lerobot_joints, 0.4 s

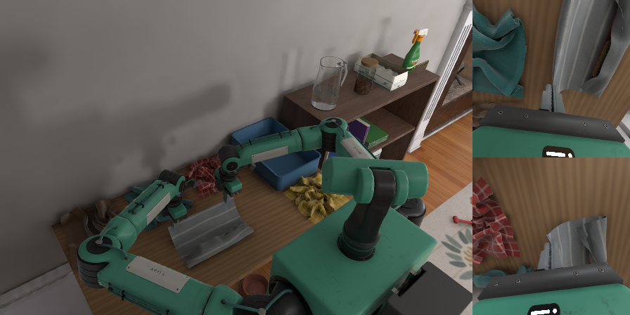R joints 86 27 -97 92 84 -80 -20, 614 -87 76, 3 0 -100, -100 7 -3, 2. L joints 89 31 -101 90 87 -77 -34, 632 133 74, 2 0 -100, -100 7 -2, 2. Torso joints 655. Base. Camera -157 535 1158, 57 -49 -66, -62 -78 4
{"right_j1.pos": 86.0, "right_j2.pos": 26.7, "right_j3.pos": -97.4, "right_j4.pos": 91.9, "right_j5.pos": 84.4, "right_j6.pos": -80.2, "right_j7.pos": -20.2, "right_grip.pos": 2, "left_j1.pos": 88.7, "left_j2.pos": 30.5, "left_j3.pos": -101.5, "left_j4.pos": 90.4, "left_j5.pos": 87.5, "left_j6.pos": -77.2, "left_j7.pos": -33.7, "left_grip.pos": 2, "t1.pos": 655.2, "forward.pos": 0.0, "left.pos": 0.0, "turn_left.pos": 0.0}

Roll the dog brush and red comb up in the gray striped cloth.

{"right_j1.pos": 89.4, "right_j2.pos": 28.6, "right_j3.pos": -97.7, "right_j4.pos": 99.5, "right_j5.pos": 84.4, "right_j6.pos": -81.3, "right_j7.pos": -14.6, "right_grip.pos": 4, "left_j1.pos": 91.4, "left_j2.pos": 34.0, "left_j3.pos": -100.5, "left_j4.pos": 98.5, "left_j5.pos": 86.8, "left_j6.pos": -78.4, "left_j7.pos": -29.2, "left_grip.pos": 0, "t1.pos": 651.1, "forward.pos": 0.0, "left.pos": -0.1, "turn_left.pos": 0.0}
